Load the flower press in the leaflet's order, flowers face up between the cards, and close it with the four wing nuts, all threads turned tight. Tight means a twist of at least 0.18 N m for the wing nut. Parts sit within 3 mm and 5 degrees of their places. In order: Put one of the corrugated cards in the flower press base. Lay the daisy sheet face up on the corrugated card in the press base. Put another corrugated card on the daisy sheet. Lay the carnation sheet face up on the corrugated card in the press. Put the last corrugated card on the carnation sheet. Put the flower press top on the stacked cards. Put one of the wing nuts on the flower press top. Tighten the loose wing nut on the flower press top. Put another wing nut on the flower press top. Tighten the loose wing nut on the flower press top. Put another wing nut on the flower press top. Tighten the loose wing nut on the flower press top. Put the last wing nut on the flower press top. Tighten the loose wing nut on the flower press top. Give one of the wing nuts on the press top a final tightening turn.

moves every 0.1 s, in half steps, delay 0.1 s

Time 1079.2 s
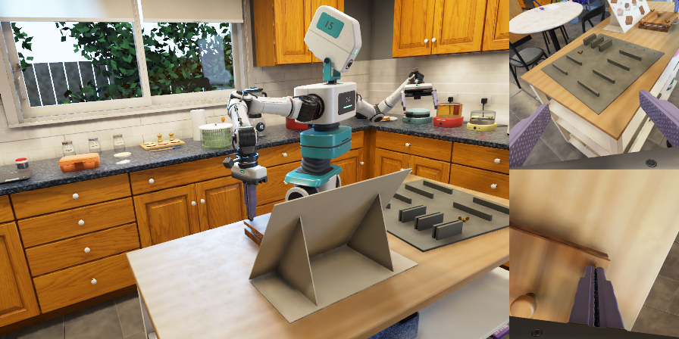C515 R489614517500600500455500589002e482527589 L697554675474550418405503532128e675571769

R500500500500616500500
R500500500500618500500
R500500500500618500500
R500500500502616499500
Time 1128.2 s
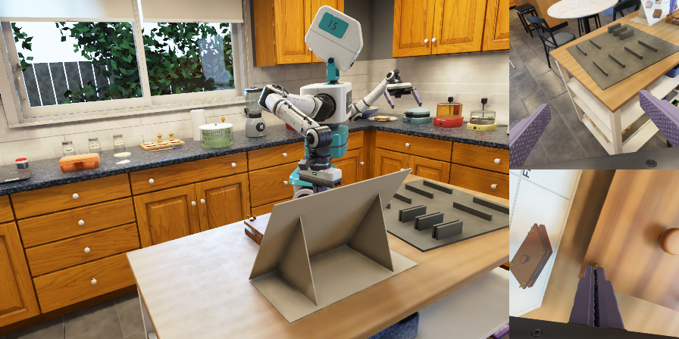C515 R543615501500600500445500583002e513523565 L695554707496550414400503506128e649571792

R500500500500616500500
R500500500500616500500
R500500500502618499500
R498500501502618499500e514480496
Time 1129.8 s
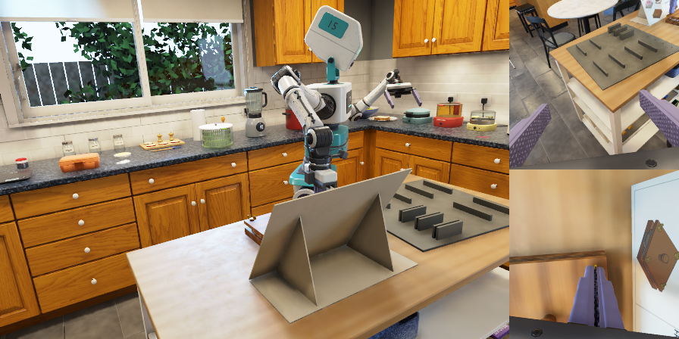C515 R543615501500600500516500401002e526508562 L695554707496550414400503506128e649571792

R501500502500608500500
R500500500500568500500
hold
hold
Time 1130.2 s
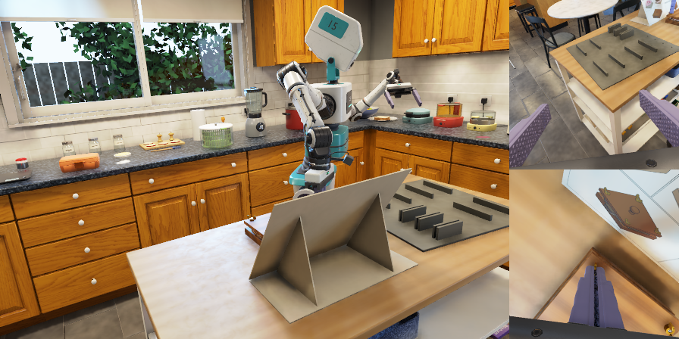C515 R543615501500600500445500416002e530505561 L695554707496550414400503506128e649571792

R500500500500500500500
hold
R500500500500500500538
hold
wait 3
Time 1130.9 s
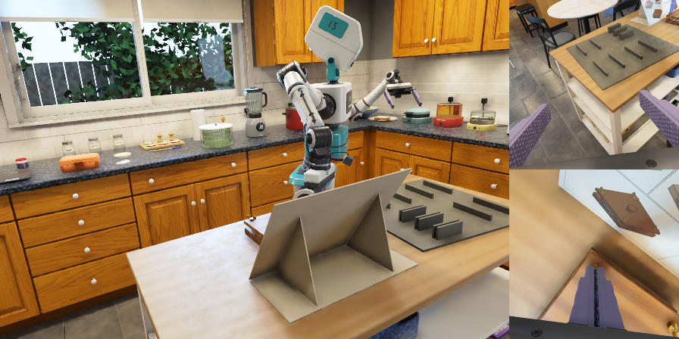C515 R543615501500600500445500416012e530505561 L695554707496550414400503506128e649571792

hold
R500500500500492500500
R500500500500450500500e492504503
R500500500500406500500
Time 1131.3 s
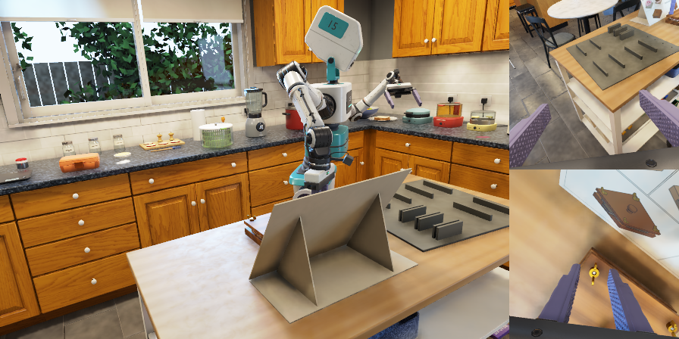C515 R543615501500600500447500415040e530505561 L695554707496550414400503506128e649571792

R500500500500388500500
R500502500500384500500
R500500500500384500500
R500500500500384500500
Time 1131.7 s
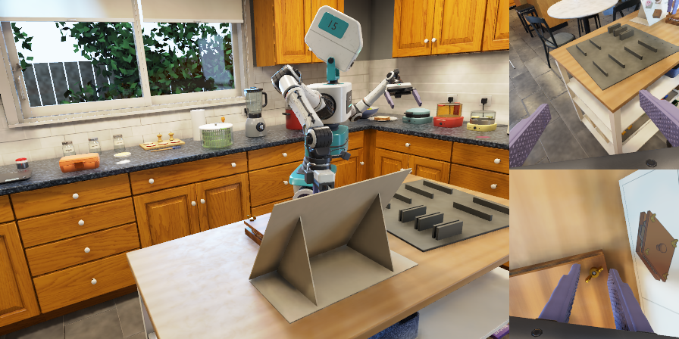C515 R543615501500600500534500406040e524509563 L695554707496550414400503506128e649571792

R500500500500384500500
R500500500500382500500e487514501
R500500500501382502500
R500500500501384502500
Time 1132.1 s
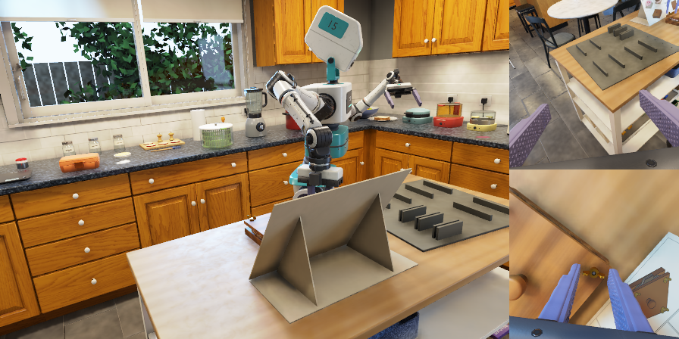C515 R543615501500600500590500457040e520512563 L695554707496550414400503506128e649571792

R500500500500384500500
R500500500500384500500
R498502501500384500500
R500500500500384500500
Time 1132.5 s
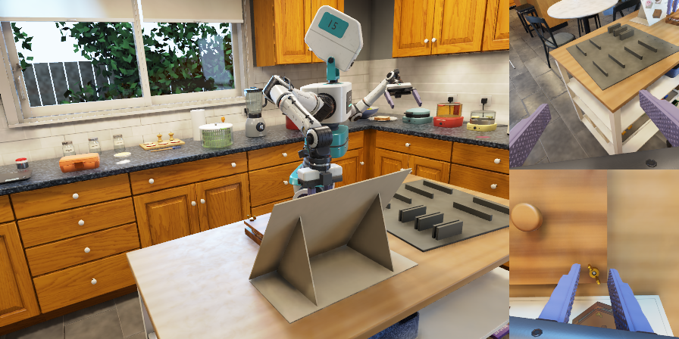C515 R543615501500600500590500543040e517516564 L695554707496550414400503507128e649571792

R500500500500384500500
R500500500500384500500
R500500500500382500500
R500500500500382500500
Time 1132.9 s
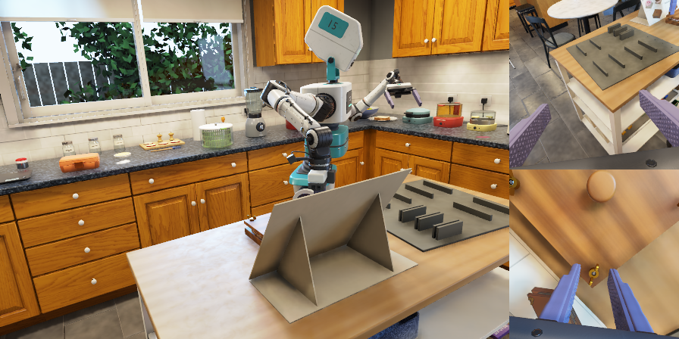C515 R543615501500600500513500599040e514521565 L695554707496550414400503506128e649571792

R500500500498384501500
R500500500498384501500
R500500500500384500500
R500500500500384500500
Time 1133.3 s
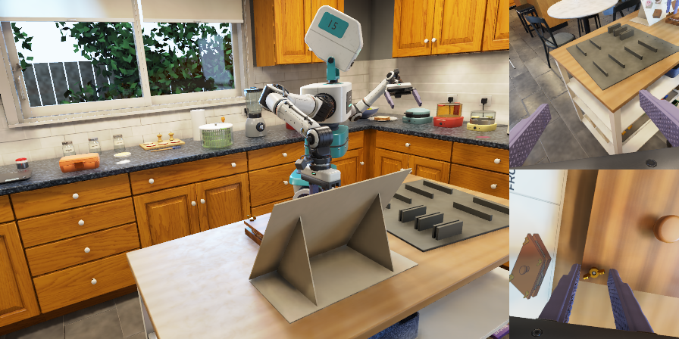C515 R543615501500600500431500572040e513523565 L695554707496550414400503506128e649571792

R500500500500384500500
R500500500500392500460
R500500500500432500500
R500500500500476500500
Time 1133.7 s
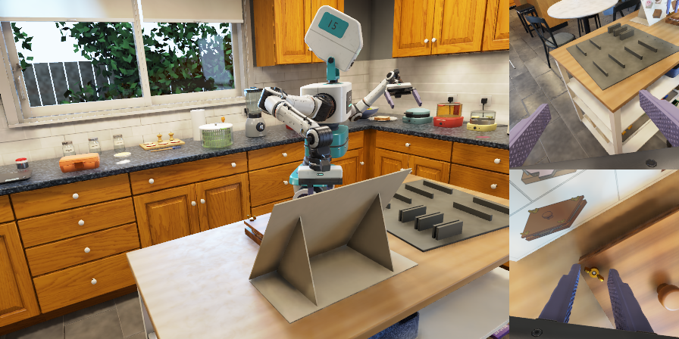C515 R543615501500600500400500506040e512525566 L695554707496550414400503506128e649571792

hold
hold
hold
hold
